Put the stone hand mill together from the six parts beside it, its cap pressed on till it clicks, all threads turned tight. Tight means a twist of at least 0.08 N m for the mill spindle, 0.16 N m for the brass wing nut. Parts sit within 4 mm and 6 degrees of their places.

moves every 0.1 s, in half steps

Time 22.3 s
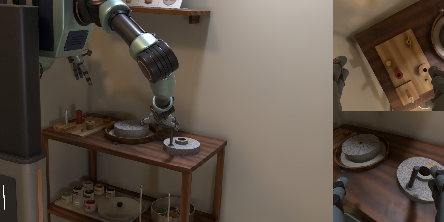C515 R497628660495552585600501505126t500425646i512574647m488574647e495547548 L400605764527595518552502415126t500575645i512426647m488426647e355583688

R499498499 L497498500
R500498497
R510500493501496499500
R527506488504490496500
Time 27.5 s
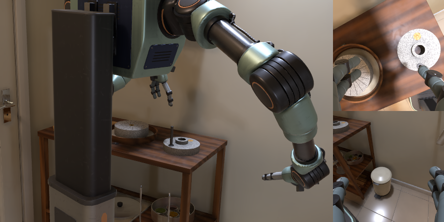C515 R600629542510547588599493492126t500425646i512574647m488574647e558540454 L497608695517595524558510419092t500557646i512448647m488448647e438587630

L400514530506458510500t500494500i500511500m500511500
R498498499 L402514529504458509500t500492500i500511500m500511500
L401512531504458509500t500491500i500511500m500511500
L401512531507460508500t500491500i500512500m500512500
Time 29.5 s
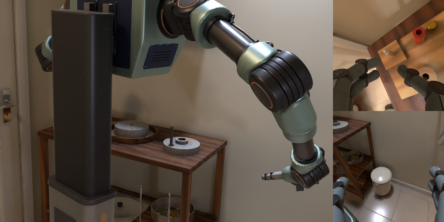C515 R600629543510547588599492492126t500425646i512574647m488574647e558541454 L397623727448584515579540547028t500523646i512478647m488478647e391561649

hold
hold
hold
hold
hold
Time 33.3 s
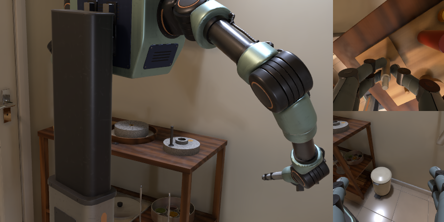C515 R600629543510547588599492492126t500425646i512574647m488574647e558541454 L386645732500600500590500544005t500511646i512490647m488488647e400555660

Lt500486493i500509495m500511495
L498482499
L500460500i500508497
L515444497500498500500t500488495i500506498
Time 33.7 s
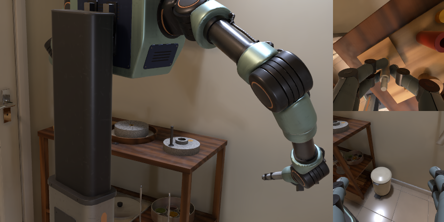C515 R600629543510547588599492492126t500425646i512574647m488574647e558541454 L386641732500600500590500544001t500508645i512492645m488489647e396555658

L541436491
L569448482500496500500
L590468480498494499500
L601484482499494497500
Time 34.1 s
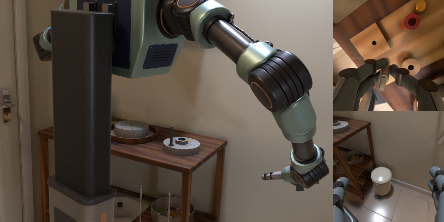C515 R599629542510547588599492492126t500425646i512574647m488574647e558541454 L400631729499600500588501547001t500508645i512491646m488489647e388552653

L604486484501494498500
L601486482500494500500
L596486482500494500500i500507497m500512495
L601486482
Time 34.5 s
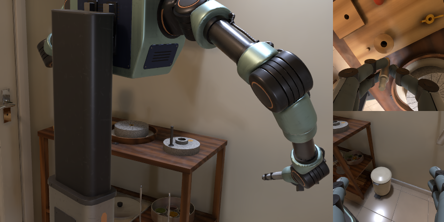C515 R600629543510547588599492492126t500425646i512574647m488574647e558541454 L422629726499600500586500551001t500508645i512491646m488489647e393559653

L602486480499494497500
L599486481499494497500
L596486482500494500500
L599486481500494500500
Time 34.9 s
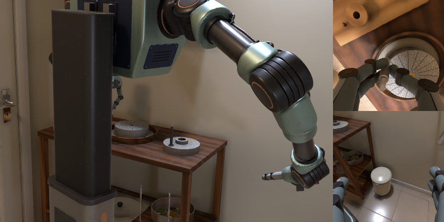C515 R600629543510547588599492492126t500425646i512574647m488574647e558541454 L441627722500600500584500554001t500508645i512492646m488489647e405567652

L601486482500494500500
L586498483500494500500
L564516487500496500500
L539526491500496500500
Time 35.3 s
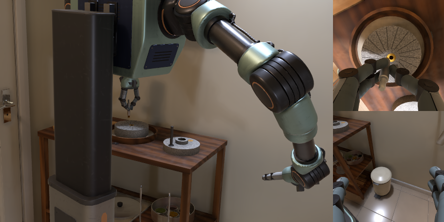C515 R600629543510547588599493492126t500425646i512574647m488574647e558540454 L462626719500600500582500558001t500508645i512492646m488489647e421573651

L516528495
L501520498
hold
hold
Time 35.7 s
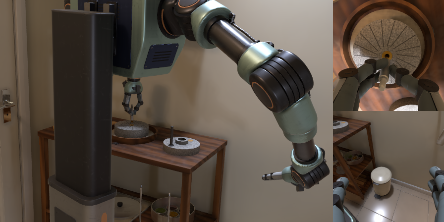C515 R600629543510547588599492492126t500425646i512574647m488574647e558540454 L465631718500600500581500559001t500508645i512492646m488489647e424575650

L498498499
hold
L497498501
L495498502
hold
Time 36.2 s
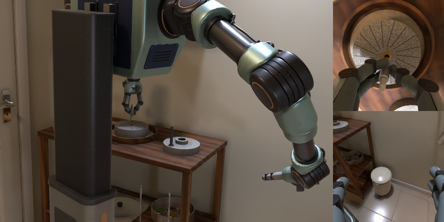C515 R600629543510547588599493492126t500425646i512574647m488574647e558540454 L465631718500600500581500559001t500508645i512492646m488489647e424574650

hold
L498502499
L498506499
L498506499
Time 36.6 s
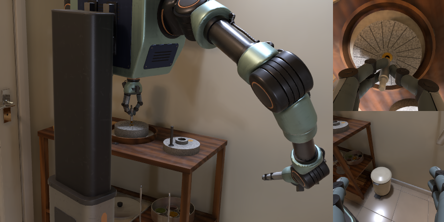C515 R600629543510547588599492492126t500425646i512574647m488574647e558540454 L465632719500600500581500559001t500508645i512492646m488489647e424574650

L498506499
L498508499
L498508499
L498506499
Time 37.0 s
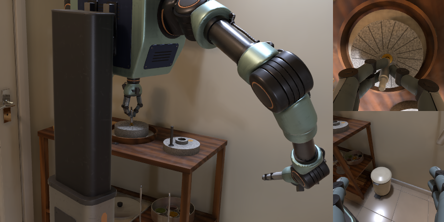C515 R600629543510547588599493492126t500425646i512574647m488574647e558540454 L465634719500600500581500559001t500508645i512492646m488489647e425575650

L499506497i500506498m500513494
L499506497
L498508499
L498506499
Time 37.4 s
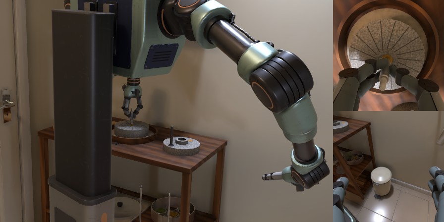C515 R600629543510547588599493492126t500425646i512574647m488574647e558540454 L465636719500600500581500559001t500509645i512492646m488490646e425575650

L496496498
Li500507497m500510497
hold
hold
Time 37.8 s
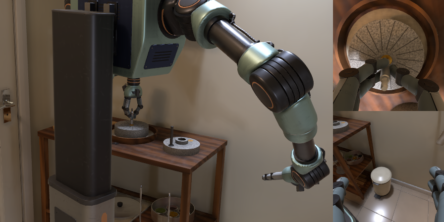C515 R600629543510547588599493492126t500425646i512574647m488574647e558540454 L465636719500600500581500559001t500509645i512492646m488489647e425575650

hold
hold
L498498495500544500500
L498498495500590500500
L499498493500606500500
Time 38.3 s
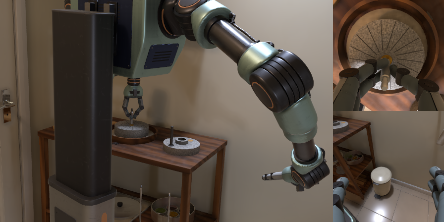C515 R600629543510547588599493492126t500425646i512574647m488574647e558540454 L466636718500600500598500520001t500509645i512492646m488490647e425575650

L499500493500608500500
L497500494500610500500
L497500494500610500500
L497500494500608500500
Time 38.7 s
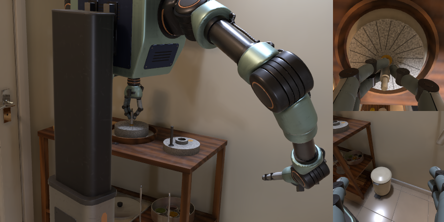C515 R600629542510547588599493492126t500425646i512574647m488574647e558540454 L466636717500600500581500442001t500509645i512492646m488490647e425576649

L496500495500610500500
L496500495498606499500
L495500497498606499500
L495500497500608500500t500488494m500511495
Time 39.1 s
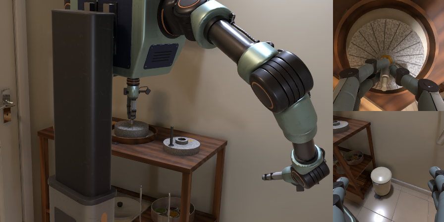C515 R600629542510547588599493492126t500425646i512574647m488574647e558540454 L465636717500600500514500401001t500508645i512492646m488489647e424576649

L495500497500608500500
L494500499500608500500
L494498499500608500500
L496498500500610500500
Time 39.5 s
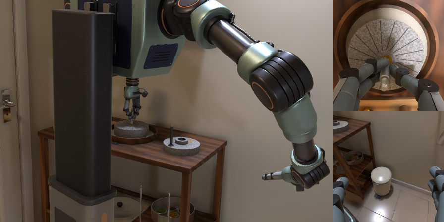C515 R600629543510547588599493492126t500425646i512574647m488574647e558541454 L464636717500600500437500422000t500508645i512492646m488489647e423576648

L495500502498608499500
L496498503498606499500
L497498501500610500500
L497498501500608500500
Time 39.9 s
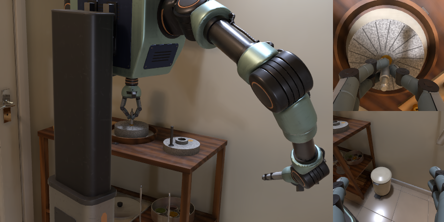C515 R600629543510547588599492492126t500425646i512574647m488574647e558541454 L463636718500600500400500492000t500508645i512493646m488489647e423575649

L499498502500610500500
L499498502500610500500
L500498500500606500500
L500498500500606500500
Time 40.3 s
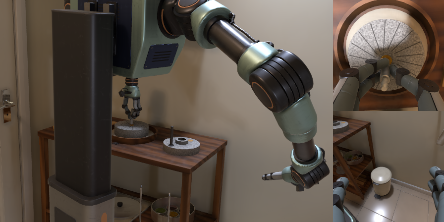C515 R600629543510547588599492492126t500425646i512574647m488574647e558540454 L463636718500600500420500560000t500508645i512493646m488489647e423575650

L502500501500608500500
L503498499500608500500
L501498498500610500500
L501500498500610500500i500505498m500511495
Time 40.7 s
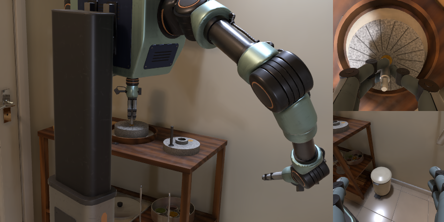C515 R600629543510547588599493492126t500425646i512574647m488574647e558540454 L464636719500600500499500600000t500509645i512493646m488489646e424575650

L502498496500600500500
L500498496500564500500
hold
hold
